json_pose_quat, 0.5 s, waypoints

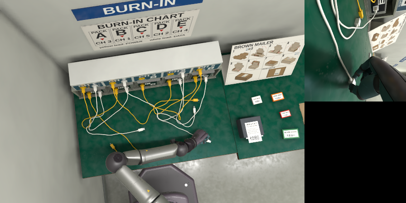R 380 -292 17, -36 -58 -73, 85 -53 0, 3, tips 15 34 124, 16 60 125, 7 44 70, -10 40 61, -21 39 56. Base. Camera 363 34 1581, 18 -4 -98, -17 -99 0
{"arm": {"position": [0.380, -0.292, 0.017], "rotation": [0.180, 0.813, 0.451, -0.321], "gripper": 0.003, "thumb": [0.015, 0.034, 0.124], "index": [0.016, 0.060, 0.125], "middle": [0.007, 0.044, 0.070], "ring": [-0.010, 0.040, 0.061], "little": [-0.021, 0.039, 0.056]}, "base": [0.000, 0.000, 0.000]}

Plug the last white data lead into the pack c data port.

{"arm": {"position": [0.392, -0.253, 0.094], "rotation": [0.199, 0.784, 0.499, -0.310], "gripper": 0.000, "thumb": [0.016, 0.049, 0.119], "index": [0.018, 0.048, 0.120], "middle": [0.007, 0.044, 0.064], "ring": [-0.010, 0.041, 0.057], "little": [-0.021, 0.041, 0.052]}}
